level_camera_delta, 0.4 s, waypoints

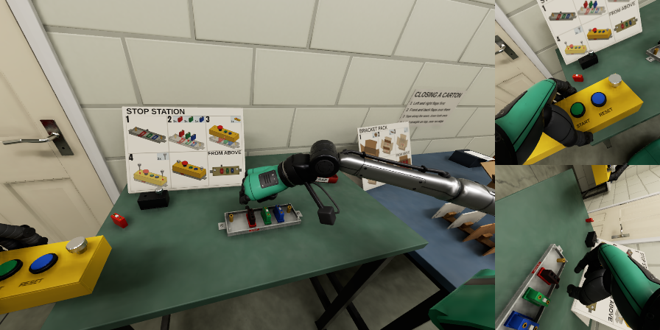R 33 324 334, -11 86 50, -97 0 -23, 14, tips 15 27 124, 15 67 125, 7 43 74, -10 40 66, -21 39 60. L -331 286 120, 30 95 6, 20 -1 -98, 68, tips 16 -4 124, 21 -88 125, 4 -88 125, -13 -87 122, -28 -87 108. Base. Camera 1298, 3 53 85, 100 -5 0

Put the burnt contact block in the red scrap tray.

R501529501500500500499t500500500i500500500m500500500r500500500l500500500 L501499501500499500485t500471497i500517499m500506499r500503500l500501500 B500500500
